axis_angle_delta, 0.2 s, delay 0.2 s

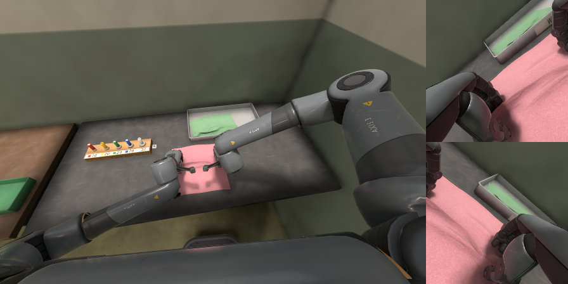R 487 -61 819, 7 1 -100, 99 8 7, 35, tips 17 18 124, 26 70 125, 6 70 125, -14 68 121. L 472 126 819, 6 0 -100, -100 -7 -6, 38, tips 17 -16 124, 26 -70 124, 6 -70 124, -14 -68 121. Base. Camera 122 -6 1444, 61 -5 -79, -8 -100 0

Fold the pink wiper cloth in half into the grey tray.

right position: 0.5 -0.1 -0.2; rotation: -0.37 -0.93 -0.06 0.3; gripper: 2.7; thumb: 0.0 0.0 0.0; index: 0.0 -0.8 0.0; middle: 0.0 -0.8 0.0; ring: 0.0 -0.7 0.0
left position: 0.4 0.1 -0.3; rotation: 0.69 -0.71 0.12 0.2; gripper: 1.9; thumb: 0.0 -0.2 0.0; index: 0.0 0.7 0.0; middle: 0.0 0.8 0.0; ring: 0.0 0.7 0.0
